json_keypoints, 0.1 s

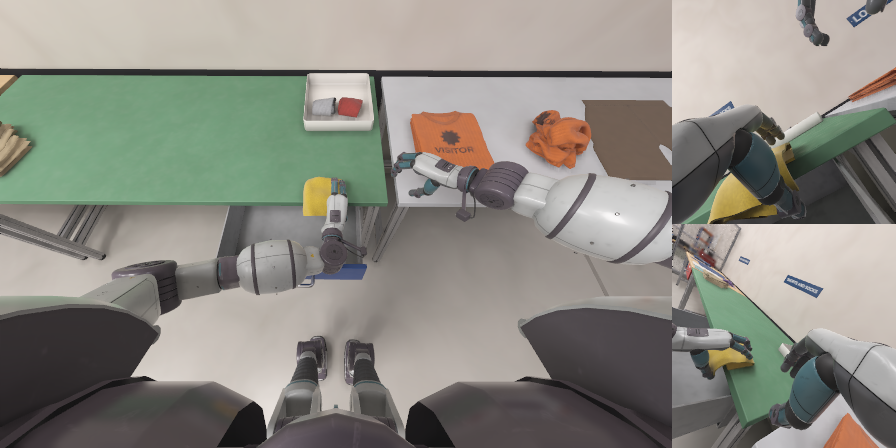R 546 -214 946, 30 30 -90, 64 64 43, 60, tips 21 18 153, 30 98 154, 6 99 155. L 571 -10 805, 74 -1 -67, -67 0 -74, 107, tips 21 6 153, 30 -121 155, 6 -122 155. Base. Head 0 63. Camera 110 0 1515, 45 0 -89, 0 -100 0
{"right": {"points": [509.3, -249.8, 1054.1, 520.4, -239.4, 928.5, 571.5, -188.3, 962.6], "thumb": [21.2, 18.2, 153.0], "index": [29.6, 98.4, 154.2], "middle": [5.7, 98.6, 154.7]}, "left": {"points": [482.1, -9.4, 884.8, 529.1, -10.2, 757.4, 613.8, -10.3, 852.0], "thumb": [21.3, 5.6, 153.5], "index": [30.0, -121.4, 155.2], "middle": [5.8, -121.9, 154.8]}, "base": [0.0, 0.0, 0.000], "head": [0.001, 1.099]}

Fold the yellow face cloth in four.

{"right": {"points": [509.2, -249.7, 1054.1, 520.3, -239.4, 928.5, 571.4, -188.3, 962.7], "thumb": [21.3, 18.6, 153.0], "index": [29.6, 97.8, 154.2], "middle": [5.8, 97.9, 154.6]}, "left": {"points": [476.4, -9.3, 886.8, 530.8, -10.1, 765.8, 604.4, -10.2, 851.9], "thumb": [21.1, -1.9, 154.9], "index": [30.0, -118.0, 155.7], "middle": [5.8, -118.6, 154.9]}, "base": [0.1, 0.0, 0.000]}
